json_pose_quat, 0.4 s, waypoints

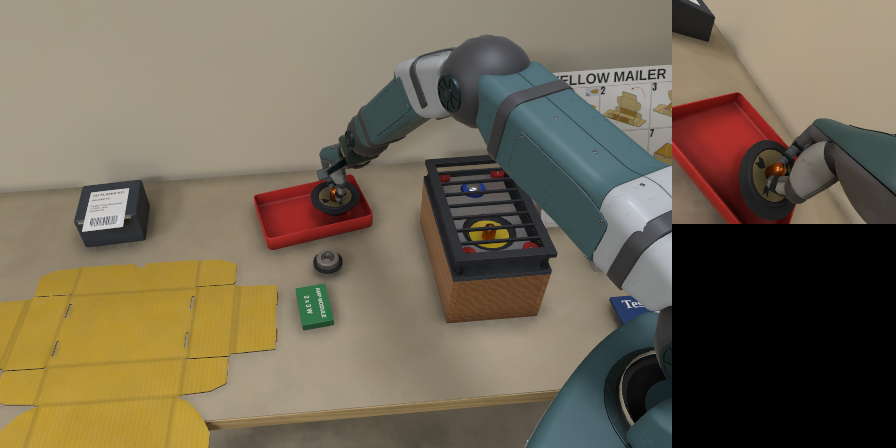R 728 -274 65, 0 0 -100, 92 -40 0, 7, tips 16 31 124, 15 62 125, 7 45 63. Base. Camera 110 386 839, 49 -53 -69, -75 -66 -3
{"arm": {"position": [0.728, -0.274, 0.065], "rotation": [0.001, 0.837, 0.547, 0.002], "gripper": 0.007, "thumb": [0.016, 0.031, 0.124], "index": [0.015, 0.062, 0.125], "middle": [0.007, 0.045, 0.063]}, "base": [0.000, 0.000, 0.000]}

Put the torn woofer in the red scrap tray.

{"arm": {"position": [0.728, -0.274, 0.063], "rotation": [0.002, 0.837, 0.546, 0.001], "gripper": 0.011, "thumb": [0.016, 0.028, 0.124], "index": [0.015, 0.066, 0.125], "middle": [0.006, 0.045, 0.063]}}
